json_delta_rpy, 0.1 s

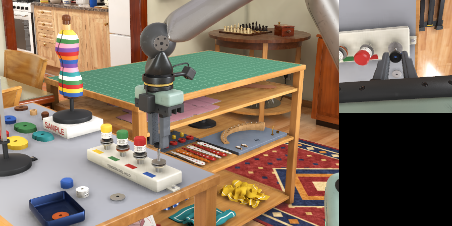R 513 137 103, 0 0 -100, -87 50 0, 22. Base. Camera 207 1084 465, 27 -92 -29, -96 -28 0

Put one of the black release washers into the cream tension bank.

{"arm": {"position": {"x": -0.2, "y": -0.1, "z": -1.3}, "grip": 0.00}}
